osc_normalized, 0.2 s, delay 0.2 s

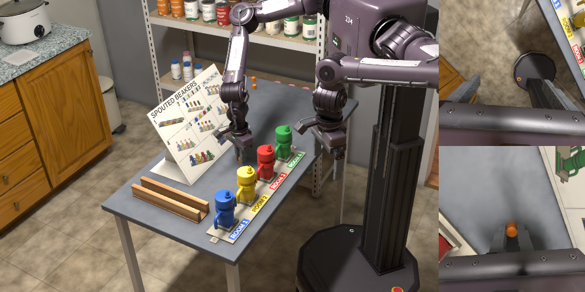R 443 -158 18, 0 0 -100, 28 -96 0, 18. L 342 312 298, 0 0 -100, 0 -100 0, 110. Base. Camera 898 1327 1183, -20 -79 -58, -95 30 -8

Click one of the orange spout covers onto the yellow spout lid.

[0.038, 0.202, 0.219, 0.005, -0.003, 0.040, 0.84, -0.001, -0.003, 0.001, 0.000, 0.000, 0.000, -1.00, 0.000, 0.000, 0.000]
